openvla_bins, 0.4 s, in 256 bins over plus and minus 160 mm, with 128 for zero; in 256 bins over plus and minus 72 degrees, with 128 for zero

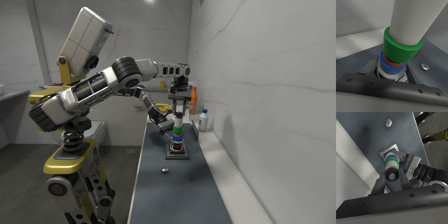R 56 6 816, -4 94 35, -97 -12 21, 34. L 51 148 871, 63 68 -37, -67 23 -70, 71. Base. Camera 539, 4 -94 -35

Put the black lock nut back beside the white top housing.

128 128 127 128 128 128 107 128 128 128 128 128 128 141 128 128 128
